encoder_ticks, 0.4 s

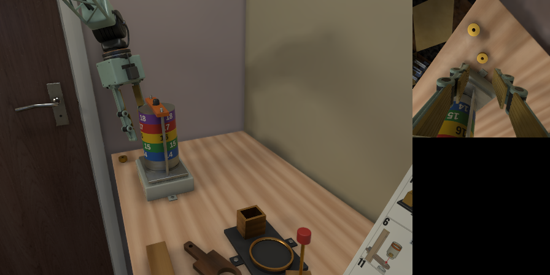R joints -66 70 50 -12 68 -53, 502 900 921, 13 -20 -97, 83 56 -1, 50. Torso joints 236. Camera 408 -43 1273, 31 87 -39, 94 -35 -3
1297,2844,2613,1911,2825,1447,50,236

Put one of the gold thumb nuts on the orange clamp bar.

1297,2879,2620,1908,2775,1456,50,236
